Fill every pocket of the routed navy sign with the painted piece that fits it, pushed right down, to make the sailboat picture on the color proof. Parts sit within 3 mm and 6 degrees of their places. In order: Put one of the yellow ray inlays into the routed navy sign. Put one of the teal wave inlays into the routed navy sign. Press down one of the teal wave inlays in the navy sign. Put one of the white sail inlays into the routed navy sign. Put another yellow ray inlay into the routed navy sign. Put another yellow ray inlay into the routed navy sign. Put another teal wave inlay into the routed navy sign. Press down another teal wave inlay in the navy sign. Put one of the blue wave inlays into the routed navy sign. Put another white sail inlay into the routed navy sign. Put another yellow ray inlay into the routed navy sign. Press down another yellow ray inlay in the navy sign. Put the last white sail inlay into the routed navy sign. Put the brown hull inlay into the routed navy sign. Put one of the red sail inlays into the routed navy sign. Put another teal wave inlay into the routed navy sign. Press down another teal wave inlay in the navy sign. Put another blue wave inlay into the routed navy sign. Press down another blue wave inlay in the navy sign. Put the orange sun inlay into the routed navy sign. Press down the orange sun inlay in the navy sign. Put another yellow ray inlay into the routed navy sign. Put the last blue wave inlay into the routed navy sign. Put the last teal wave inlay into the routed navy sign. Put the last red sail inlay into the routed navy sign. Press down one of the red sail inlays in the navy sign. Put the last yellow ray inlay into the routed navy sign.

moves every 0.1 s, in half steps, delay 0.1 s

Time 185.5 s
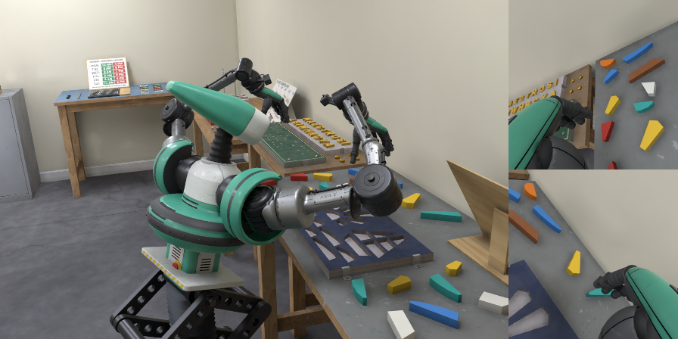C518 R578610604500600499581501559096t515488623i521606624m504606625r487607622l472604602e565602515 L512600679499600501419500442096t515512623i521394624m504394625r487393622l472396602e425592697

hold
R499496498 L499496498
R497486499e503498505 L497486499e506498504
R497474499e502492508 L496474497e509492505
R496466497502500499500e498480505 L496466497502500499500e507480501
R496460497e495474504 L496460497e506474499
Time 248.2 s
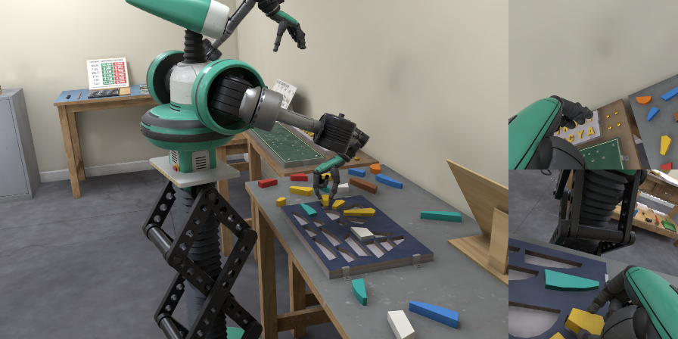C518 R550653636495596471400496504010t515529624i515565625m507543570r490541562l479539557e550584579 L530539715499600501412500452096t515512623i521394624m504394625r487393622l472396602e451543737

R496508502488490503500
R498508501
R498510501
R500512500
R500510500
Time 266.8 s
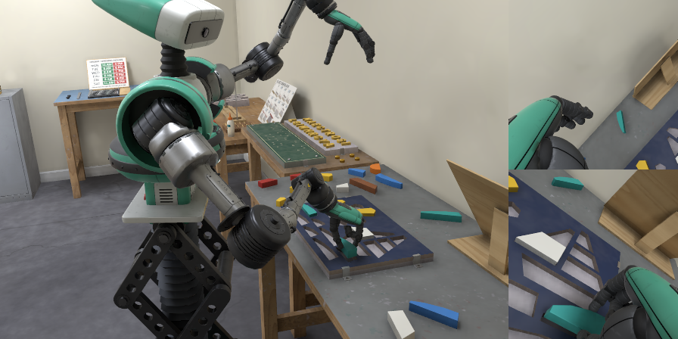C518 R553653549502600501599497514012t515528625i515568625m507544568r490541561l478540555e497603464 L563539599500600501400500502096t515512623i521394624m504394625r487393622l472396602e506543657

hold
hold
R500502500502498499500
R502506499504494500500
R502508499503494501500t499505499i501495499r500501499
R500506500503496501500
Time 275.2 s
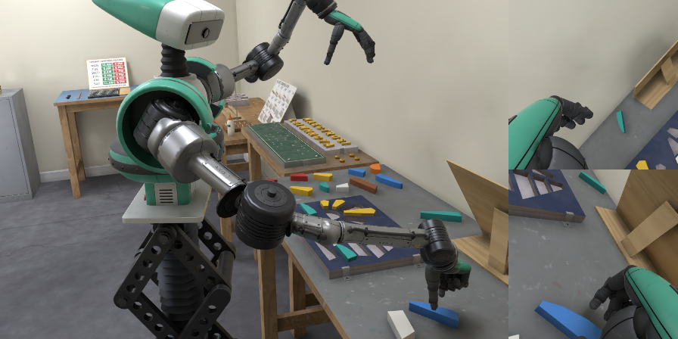C518 R592655486500600504559497581022t515521624i515573625m506544574r490540566l478539559e500585451 L563539599500600501400500502096t515512623i521394624m504394625r487393622l472396602e506543657

hold
hold
hold
R500514500
R500526500499498498500t500502500i500498500
R498530501t500504500i500497500
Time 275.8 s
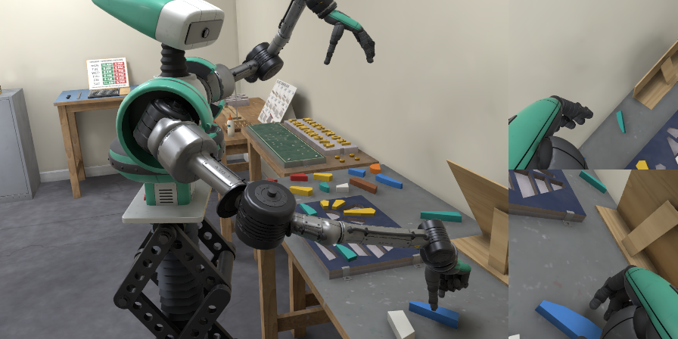C518 R591657486501600503559497581022t515521624i515573625m506544574r490540566l478539559e500587452 L563539599500600501400500502096t515512623i521394624m504394625r487393622l472396602e506543657

R500524500t500505499i500496499m500500497r500501498l501501498
R500514500t500504500i500497500m500500501r500500501l501500500
Rt500503500i500497500m500500501r500500501
Rt500502501
Rt500503500i500497500
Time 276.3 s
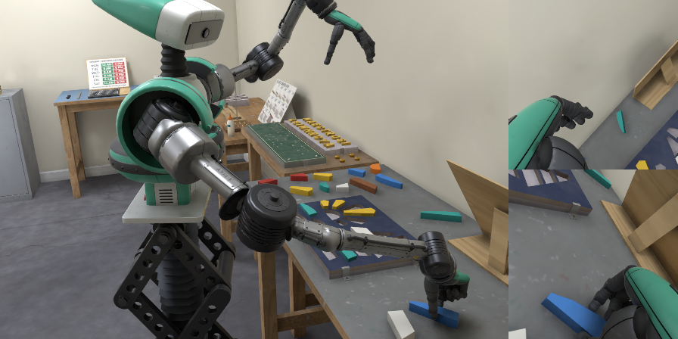C518 R591661486501600503558497581014t515527624i515568625m506544574r490540566l479539559e501588454 L563539599500600501400500502096t515512623i521394624m504394625r487393622l472396602e506543657

Rt500504500i500496500
Rt500505500i500499500
Rt500503499i500498499r500500499
R500496500t500504499i501496499m500500497r500500497l500500498
R500476500t500505499i501494499
R498454505t500505499m500500497r500500497l500500497
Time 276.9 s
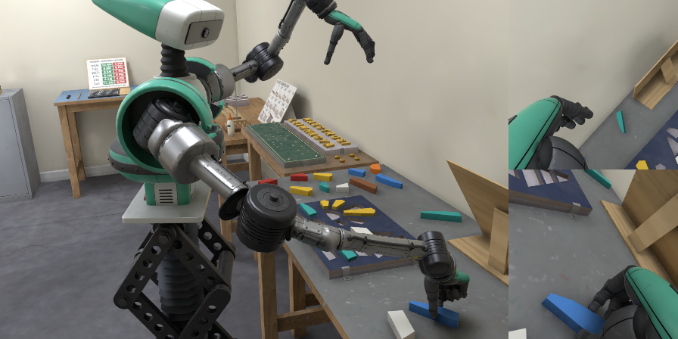C518 R591661486501600503558497581011t515529624i516567625m507544573r490540564l479539558e500587453 L563539599500600501400500502096t515512623i521394624m504394625r487393622l472396602e506543657

R485442529500504500500m500500497r500500497
R470442557500508500500i500495499m500500497l500501498e478470460
R455462585502512499500m500500497r500501498l500501498e481476467
R446488602503514501500
R443500610501514502500
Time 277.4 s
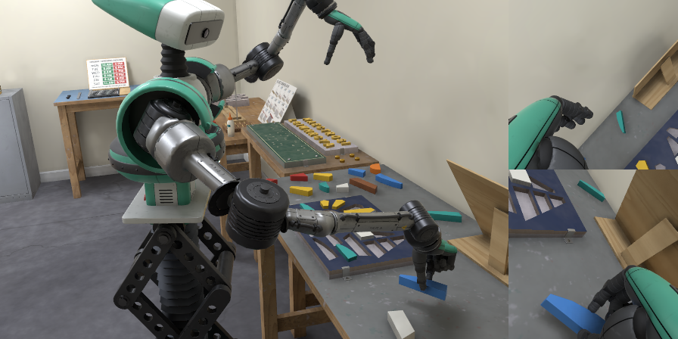C518 R584649500502600503564496577011t515529624i515567625m507544568r490541561l479540555e495582445 L563539599500600501400500502096t515512623i521394624m504394625r487393622l472396602e506543657

R443502610501514502500
R443500610503514501500
R442500609503516501500
R442498609500516500500
R442500609500516500500
